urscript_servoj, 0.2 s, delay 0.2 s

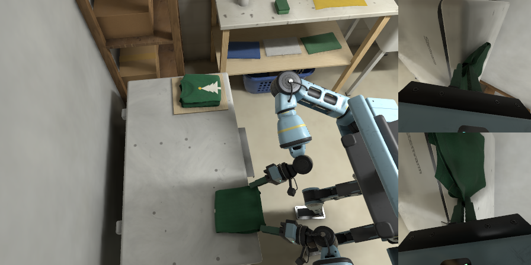R joints 140 32 -113 134 -151 81 17, 529 -84 877, 85 14 -51, 50 9 86, 5. L joints 134 40 -111 138 21 -70 8, 516 85 869, 81 -31 -50, 47 -16 87, 13. Torso joints 286. Base. Camera 748 228 1940, -2 -48 -88, -100 9 -3
servoj([2.4368, 0.5544, -1.9716, 2.3446, -2.6438, 1.4099, 0.2912]) # right
rq_move(243) # right
servoj([2.3428, 0.7055, -1.9383, 2.4061, 0.3604, -1.2282, 0.1354]) # left
rq_move(224) # left
set_torso([0.286])
set_base([0.000, 0.000, 0.0000])

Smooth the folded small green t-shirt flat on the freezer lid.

rq_move(239) # right
servoj([2.3521, 0.7071, -1.9307, 2.4060, 0.3760, -1.2262, 0.1290]) # left
